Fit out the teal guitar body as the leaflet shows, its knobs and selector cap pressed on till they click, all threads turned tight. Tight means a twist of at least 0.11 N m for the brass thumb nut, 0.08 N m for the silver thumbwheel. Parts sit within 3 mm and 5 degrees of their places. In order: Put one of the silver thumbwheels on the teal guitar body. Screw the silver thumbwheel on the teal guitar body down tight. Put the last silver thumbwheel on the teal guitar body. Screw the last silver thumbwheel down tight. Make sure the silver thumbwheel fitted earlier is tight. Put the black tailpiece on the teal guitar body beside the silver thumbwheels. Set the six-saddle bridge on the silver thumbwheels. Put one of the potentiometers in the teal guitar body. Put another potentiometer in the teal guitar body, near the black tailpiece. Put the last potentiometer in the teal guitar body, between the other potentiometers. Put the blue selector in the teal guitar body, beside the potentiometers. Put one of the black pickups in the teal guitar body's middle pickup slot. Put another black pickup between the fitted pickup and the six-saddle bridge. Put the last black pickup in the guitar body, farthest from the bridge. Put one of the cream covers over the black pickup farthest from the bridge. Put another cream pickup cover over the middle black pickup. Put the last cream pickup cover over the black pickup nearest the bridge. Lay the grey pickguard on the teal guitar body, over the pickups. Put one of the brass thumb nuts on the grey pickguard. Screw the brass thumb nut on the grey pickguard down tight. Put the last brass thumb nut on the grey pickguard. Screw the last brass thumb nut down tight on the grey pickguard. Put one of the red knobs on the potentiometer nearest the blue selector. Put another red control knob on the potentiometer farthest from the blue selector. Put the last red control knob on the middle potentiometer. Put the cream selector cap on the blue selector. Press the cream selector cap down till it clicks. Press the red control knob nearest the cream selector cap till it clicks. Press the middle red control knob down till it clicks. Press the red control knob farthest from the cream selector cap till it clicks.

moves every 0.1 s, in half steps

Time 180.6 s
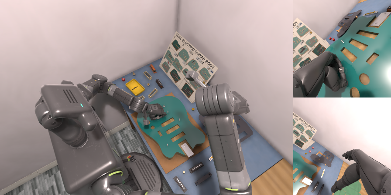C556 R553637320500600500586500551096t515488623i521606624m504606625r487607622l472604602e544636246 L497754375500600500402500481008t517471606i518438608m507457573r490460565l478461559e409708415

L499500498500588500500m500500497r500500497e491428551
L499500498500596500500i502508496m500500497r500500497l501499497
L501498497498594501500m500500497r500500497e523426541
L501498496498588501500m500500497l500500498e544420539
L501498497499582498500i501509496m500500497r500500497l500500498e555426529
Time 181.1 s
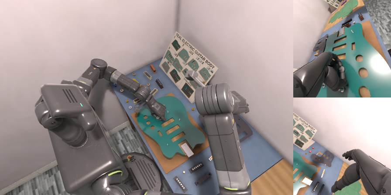C556 R553637321500600500586500551096t515488623i521606624m504606625r487607622l472604602e544636246 L498754375500600500420500560007t517469606i519438608m507457568r490460560l479460555e413689427

L499498498500576500500
L499498498500580500500m500500497r500499497l500499498
L499498496500590500500
L499498496500596500500m500500497l500499498
L499498496500602500500m500499498r499499499
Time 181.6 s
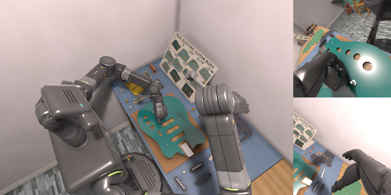C556 R553637320500600500586500551096t515488623i521606624m504606625r487607622l472604602e544636246 L498754375500600501478499598007t518469606i518438608m507456565r490459557l478459552e427685426

L498498494500608500500e590504467
L496498495501608502500
L496498495501608502500m500499499r500499499
L497498497501608502500e586490454
L495498497501602502500e577478459
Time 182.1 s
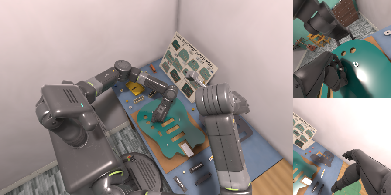C556 R553637320500600500586500551096t515488623i521606624m504606625r487607622l472604602e544636246 L498754374501600500575500566008t518469606i518438608m507455563r490458556l478459551e450684416

L495498497503584501500
L496498499502560499500
L497498499500530500500
hold
hold
